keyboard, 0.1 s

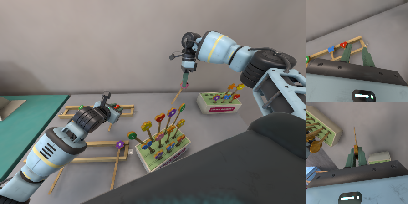R 172 350 515, -5 95 -31, 13 31 94, 9. L -186 425 406, 16 56 81, 85 34 -41, 32. Base. Head -21 43. Camera 574, 0 69 73, 100 0 0

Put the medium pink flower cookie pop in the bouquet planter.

R> d24 r2 w4 i2 q2 l4 x1 L> a15 f7 s1 k3 q3 l2
